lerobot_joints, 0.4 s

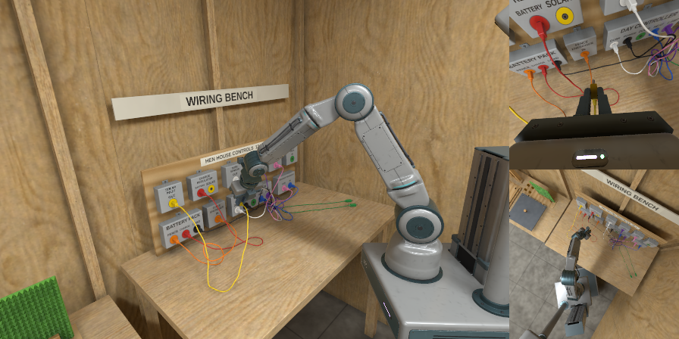R joints 18 24 4 105 -49 31 78, 605 -228 206, 34 -46 -82, -81 -59 0, 12. Torso joints 521. Base. Camera 451 763 658, 9 -95 -31, -100 -8 -5
{"j1.pos": 18.0, "j2.pos": 24.4, "j3.pos": 3.9, "j4.pos": 105.2, "j5.pos": -48.8, "j6.pos": 31.0, "j7.pos": 77.7, "grip.pos": 11, "t1.pos": 521.1, "forward.pos": 0.0, "left.pos": 0.0, "turn_left.pos": 0.0}

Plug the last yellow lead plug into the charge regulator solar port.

{"j1.pos": 31.5, "j2.pos": 32.2, "j3.pos": 16.3, "j4.pos": 87.5, "j5.pos": -39.9, "j6.pos": 33.6, "j7.pos": 49.5, "grip.pos": 0, "t1.pos": 521.1, "forward.pos": 0.1, "left.pos": 0.0, "turn_left.pos": 0.0}
